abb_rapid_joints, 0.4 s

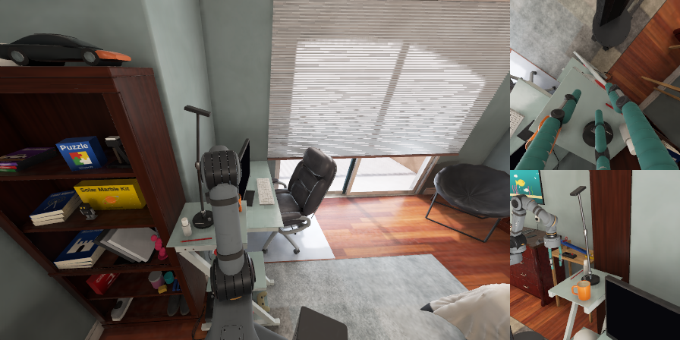R joints 63 -8 14 110 -19 69 -90, 307 -388 148, -2 4 -100, -28 96 4, 58. Torso joints 940. Base. Camera -25 85 753, 33 -80 -50, -93 -38 0
MoveAbsJ [63.3,-8.4,13.7,109.6,-18.7,69.3,-90.3], vmax, fine, tool0;
g_MoveTo 57.9;
Set_torso [939.8];
Set_base [0.0,0.0,0.0];

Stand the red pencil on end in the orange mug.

MoveAbsJ [57.7,-10.6,23.8,107.3,-15.0,58.3,-87.7], vmax, fine, tool0;
g_MoveTo 33.2;
Set_base [-0.1,0.1,0.0];
